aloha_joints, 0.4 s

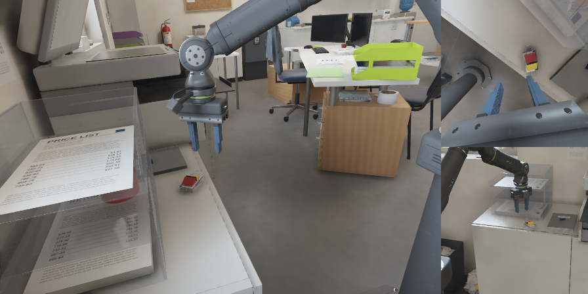R joints -73 54 62 0 64 -70, 217 639 122, 0 0 -100, 60 80 0, 51. Camera -398 756 411, 88 -22 -42, -27 -96 -7
[-1.271, 0.947, 1.084, 0.002, 1.109, -1.230, 0.46]

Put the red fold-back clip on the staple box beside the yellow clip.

[-1.271, 0.904, 1.144, 0.002, 1.096, -1.231, 0.46]
